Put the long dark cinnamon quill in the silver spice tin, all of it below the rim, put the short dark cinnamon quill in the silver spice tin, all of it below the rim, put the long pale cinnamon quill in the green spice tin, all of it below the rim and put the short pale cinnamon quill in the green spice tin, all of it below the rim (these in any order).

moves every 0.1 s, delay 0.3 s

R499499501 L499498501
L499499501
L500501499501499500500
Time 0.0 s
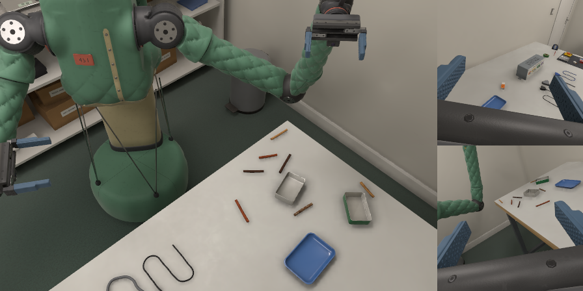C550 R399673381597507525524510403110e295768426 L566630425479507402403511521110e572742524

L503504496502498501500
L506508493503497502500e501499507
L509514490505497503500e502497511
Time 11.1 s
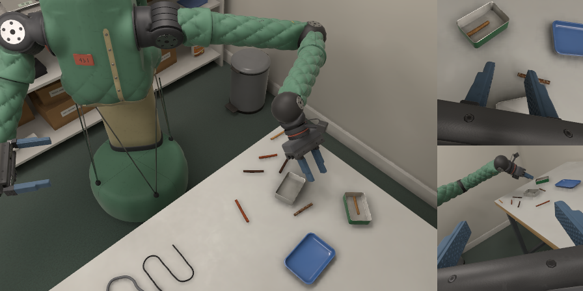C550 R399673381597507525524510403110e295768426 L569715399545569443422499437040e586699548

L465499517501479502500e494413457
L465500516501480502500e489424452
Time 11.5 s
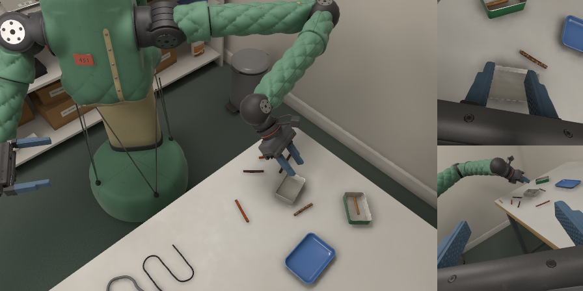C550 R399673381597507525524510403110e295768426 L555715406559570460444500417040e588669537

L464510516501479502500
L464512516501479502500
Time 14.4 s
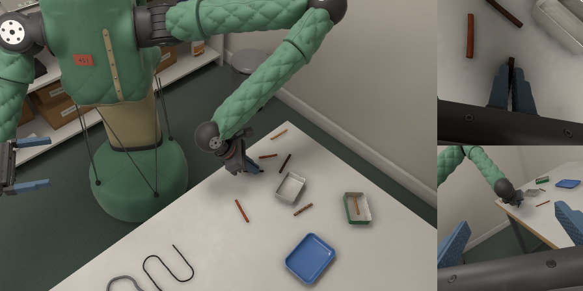C550 R399673381597507525524510403110e295768426 L530736418567574500499500400007e576636495

L502470499500506500500
L504480497500510499500
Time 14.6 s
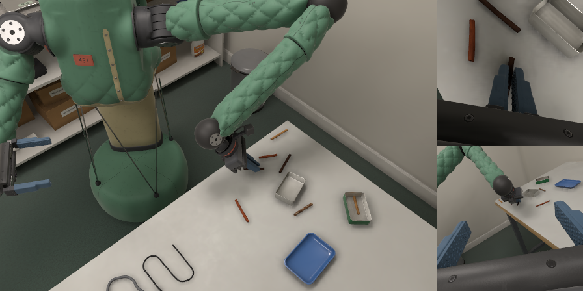C550 R399673381597507525524510403110e295768426 L530731418567574500499500400007e576635497

L507490496500515499500e508512518
L508496495500518500500
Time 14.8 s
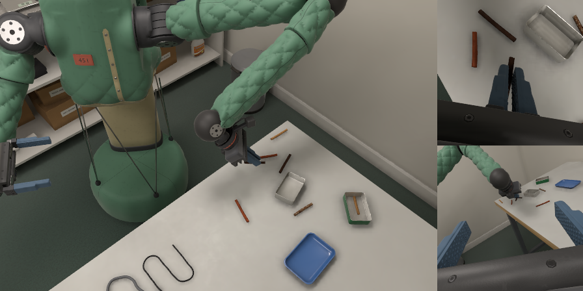C550 R399673381597507525524510403110e295768426 L530724418567574499498500400007e576633501

L509499496500520500500
L508497496499520499500
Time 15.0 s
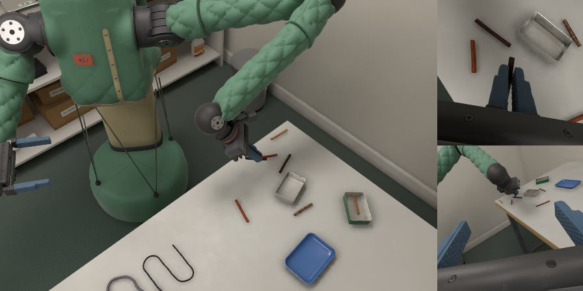C550 R399673381597507525524510403110e295768426 L531718418567574494491500400007e577633505

L507498495499521499500
L507498495500520500500
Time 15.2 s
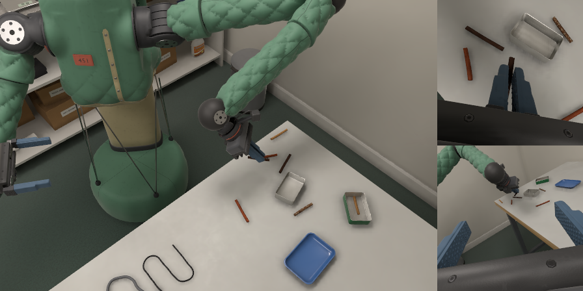C550 R399673381597507525524510403110e295768426 L532718417566574488482500402007e580638511

L508499495500520500500
L508498495500520500500
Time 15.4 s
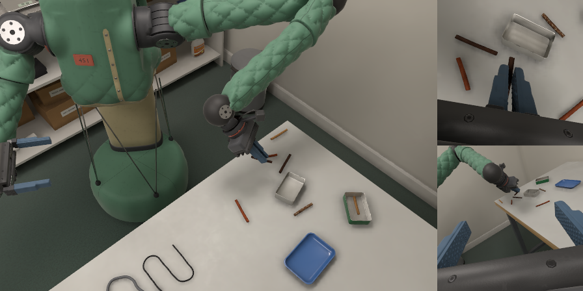C550 R399673381597507525524510403110e295768426 L535718415563574476464500407007e583643518

L508498495499520500500
L508498496499520500500
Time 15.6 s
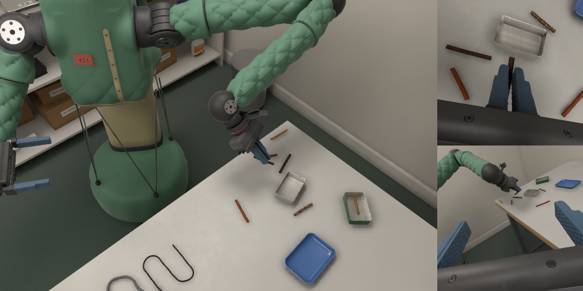C550 R399673381597507525524510403110e295768426 L536718414559574468451500413007e585650525

L507499496499520500500
L507498496500520499500e495564524
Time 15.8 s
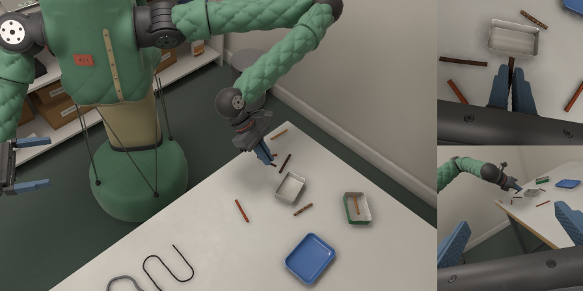C550 R399673381597507525524510403110e295768426 L538718413555574461442500418007e587661533

L507498496500520499500e492552520
L507498495499521499500e491545521
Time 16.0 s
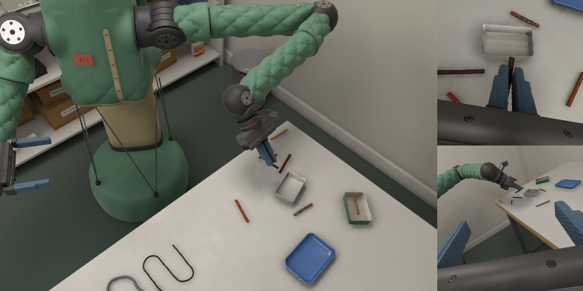C550 R399673381597507525524510403110e295768426 L540718412547574452429500430007e588677540

L507499496499520500500e491536518
L508498496500520500500e492529515
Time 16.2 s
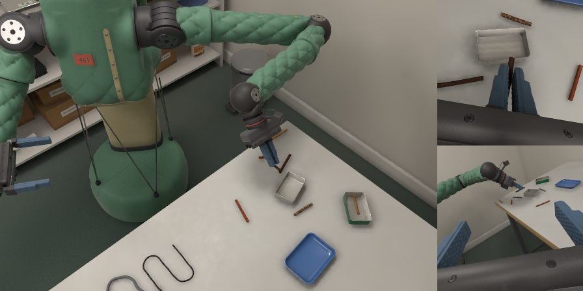C550 R399673381597507525524510403110e295768426 L542718411539574446419500441007e587693545

L508498496500520500500
L507498495499520500500
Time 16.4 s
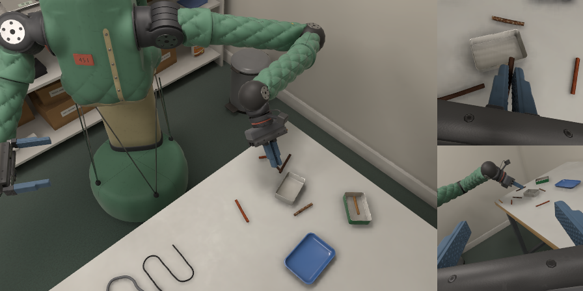C550 R399673381597507525524510403110e295768426 L543718409531574441412500453007e585703550

L506498496499520500500
L506498496500520500500
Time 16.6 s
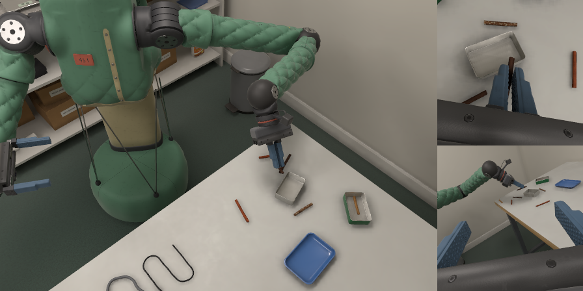C550 R399673381597507525524510403110e295768426 L545718408522574437406500466007e583710553

L507498496500520500500
L507500496500520500500
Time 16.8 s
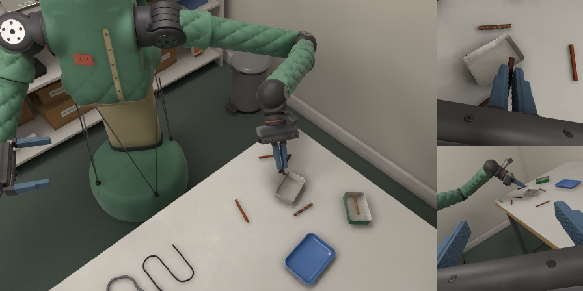C550 R399673381597507525524510403110e295768426 L547718407513574434402500480007e581715556

L507502497499520500500
L507503497499520500500
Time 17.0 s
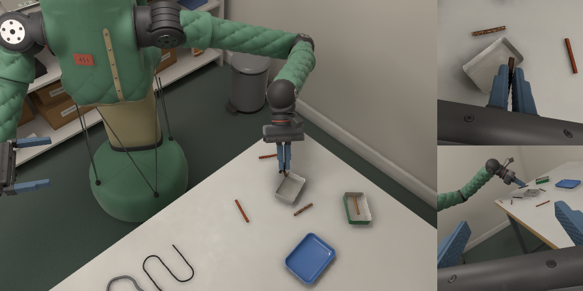C550 R399673381597507525524510403110e295768426 L548718406503574433400500495007e580718557

L507505497500520500500e503493495
L507507497500520500500e505488494
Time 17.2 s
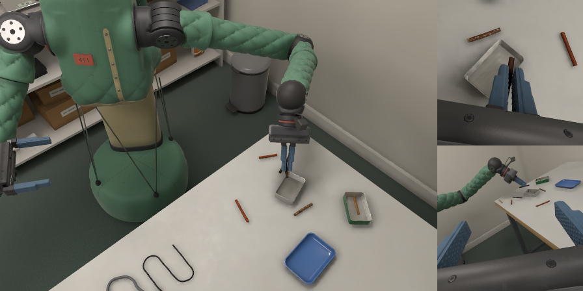C550 R399673381597507525524510403110e295768426 L550718405494574433400500509007e580719558

L506507497500518500500
L505506498500515500500
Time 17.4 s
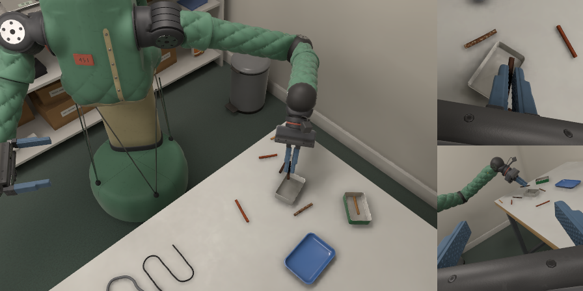C550 R399673381597507525524510403110e295768426 L551719404484574434403500523007e579720558

L504503499500511500500
L502500500500507500500
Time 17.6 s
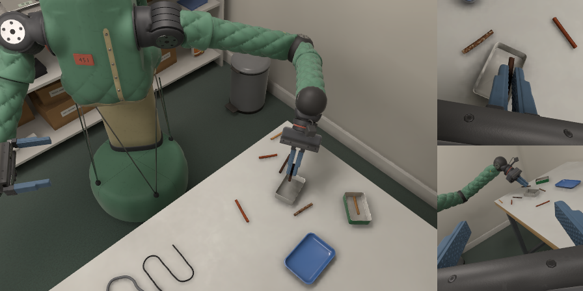C550 R399673381597507525524510403110e295768426 L553721403475574438407500537007e580718557

L500499500
L499499501500501499500
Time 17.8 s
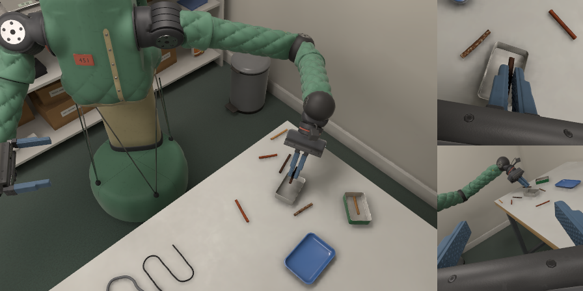C550 R399673381597507525524510403110e295768426 L554723403468574441412500547007e581717556

hold
hold
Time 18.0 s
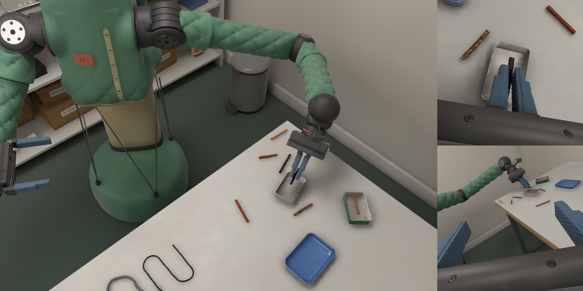C550 R399673381597507525524510403110e295768426 L555723402465574443415499552007e581716555

L498501497
L497505494500501500500
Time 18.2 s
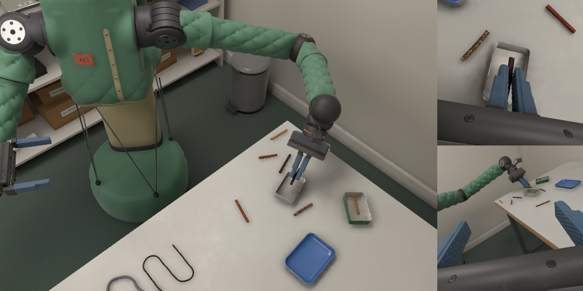C550 R399673381597507525524510403110e295768426 L555723402464574443415500553007e581716555

L497510493
L497515495
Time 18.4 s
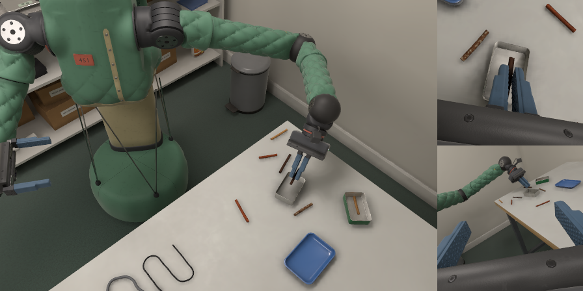C550 R399673381597507525524510403110e295768426 L555723402465574443415500553007e581716555

L498516498
L499515501
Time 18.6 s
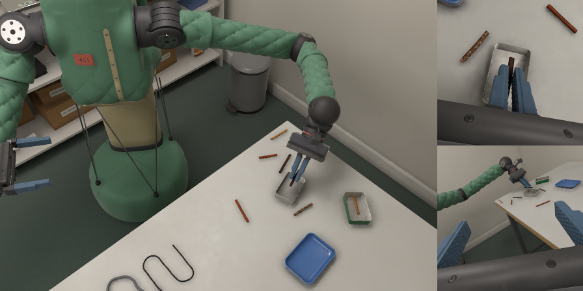C550 R399673381597507525524510403110e295768426 L555725401464574443415500553007e582715554

L500513503
L501510503
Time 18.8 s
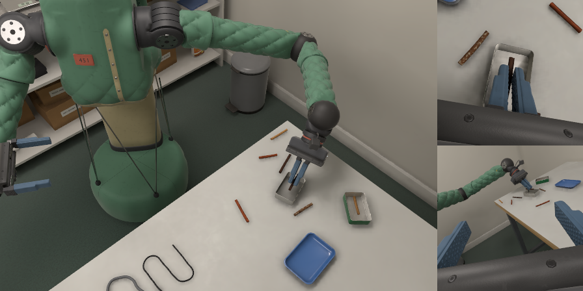C550 R399673381597507525524510403110e295768426 L554728400464574443416500554007e582714554

L501506503
L500503502500500500507
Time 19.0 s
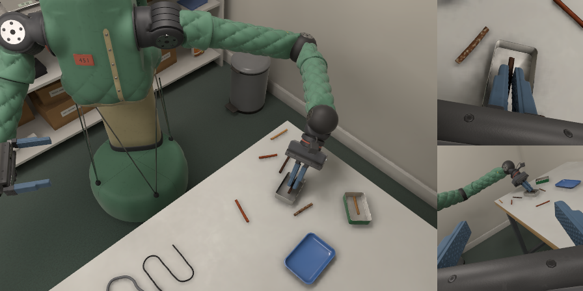C550 R399673381597507525524510403110e295768426 L554732400464574443416500554007e581715554

hold
hold
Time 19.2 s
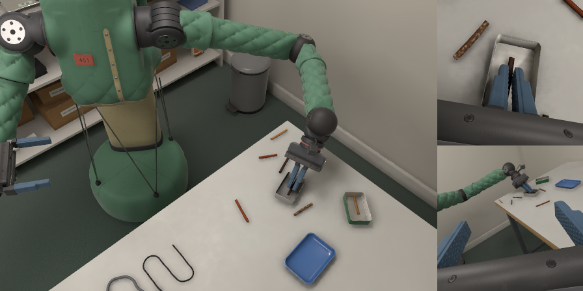C550 R399673381597507525524510403110e295768426 L555734400464574443416500554007e581717555

hold
hold
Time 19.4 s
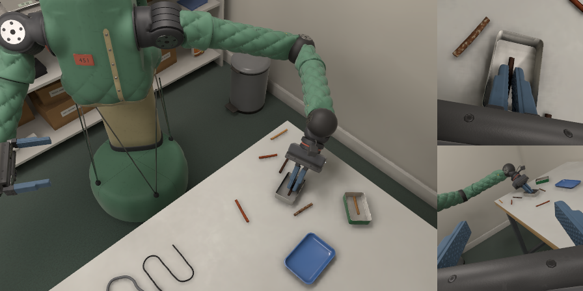C550 R399673381597507525524510403110e295768426 L555735400464574443416500554008e581718555

hold
L499486501
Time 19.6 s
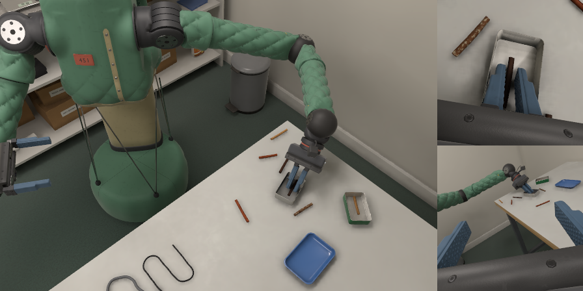C550 R399673381597507525524510403110e295768426 L555735400464574443416500554014e581718555

L499473502
L499463504
L498462508499500500509
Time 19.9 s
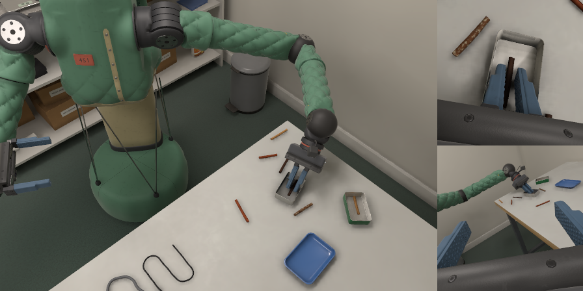C550 R399673381597507525524510403110e295768426 L555735400464574443416500554014e581718555

L495472520498499501500
L493487533497498502500e486530521
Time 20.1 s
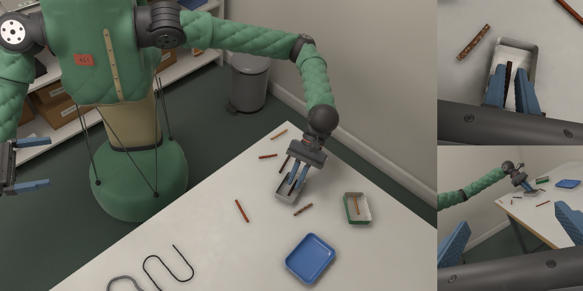C550 R399673381597507525524510403110e295768426 L555731400464574443416500554014e581716555

L492499543497498502500e478542530
L491506545497498502500e473544532
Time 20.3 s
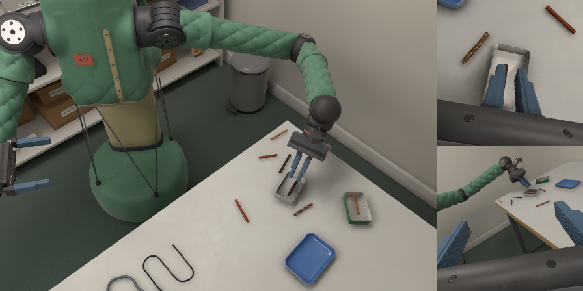C550 R399673381597507525524510403110e295768426 L555722402464574443415500553022e581716555

L492507535498498502500
L495506522499499501500
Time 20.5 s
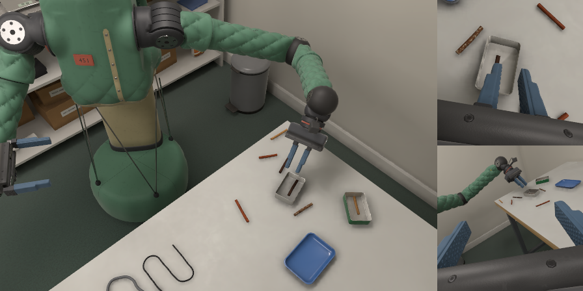C550 R399673381597507525524510403110e295768426 L554720410464572440414500552023e578723559

L497502510499500500500
hold
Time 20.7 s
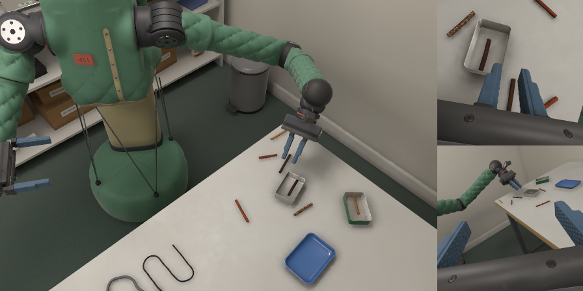C550 R399673381597507525524510403110e295768426 L552721417464570439414500551023e572733566

hold
hold
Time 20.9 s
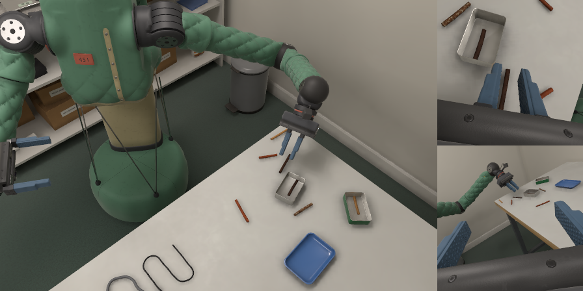C550 R399673381597507525524510403110e295768426 L551723422464569438413500550023e569738570

L497505497500500500494
L495512493
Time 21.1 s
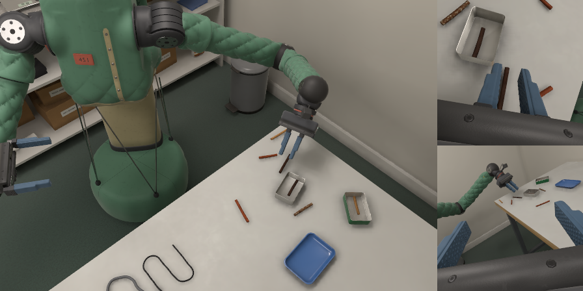C550 R399673381597507525524510403110e295768426 L551723423464569437413500550023e568739571

L493517491
L493520491
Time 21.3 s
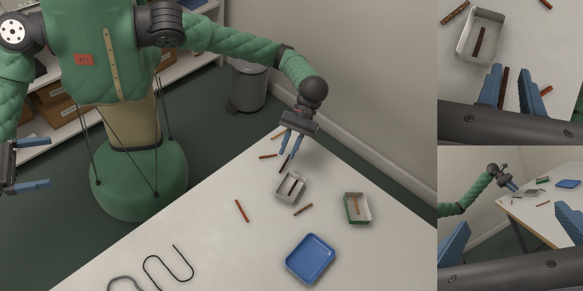C550 R399673381597507525524510403110e295768426 L551723423464569437413500550023e568739571

L495518494
L497514498
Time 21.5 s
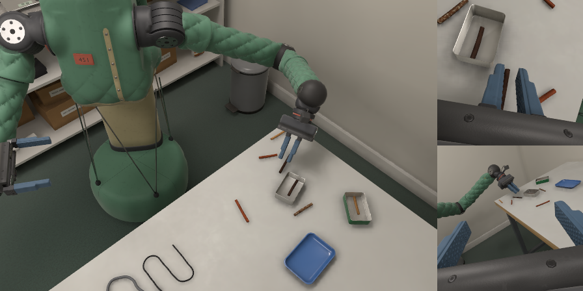C550 R399673381597507525524510403110e295768426 L550727421464569437413500550017e568739571

L498509500
L499504500
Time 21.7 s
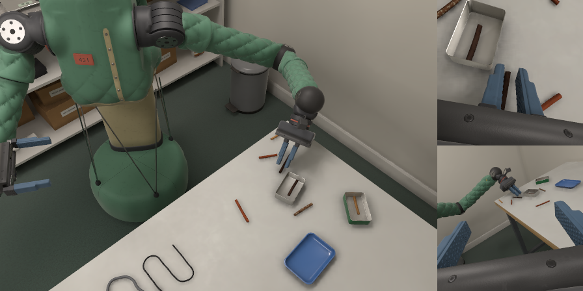C550 R399673381597507525524510403110e295768426 L549732419464569438413500550017e568739570

hold
L499499501
